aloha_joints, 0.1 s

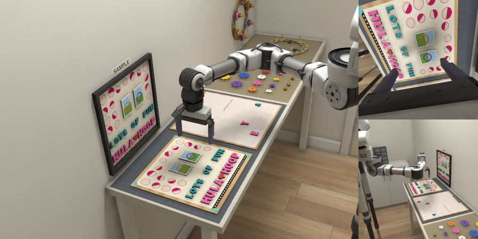R joints 37 86 -84 110 -92 97 -18, 690 141 123, 1 0 -100, 100 2 1, 110. Torso joints 653. Base. Camera 135 1134 929, 44 -72 -54, -87 -48 -7
[0.647, 1.504, -1.474, 1.921, -1.608, 1.687, -0.319, 1.00, 0.653, 0.000, 0.000, 0.000]

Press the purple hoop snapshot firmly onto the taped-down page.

[0.624, 1.542, -1.420, 1.988, -1.540, 1.724, -0.222, 1.00, 0.653, 0.000, 0.000, 0.000]
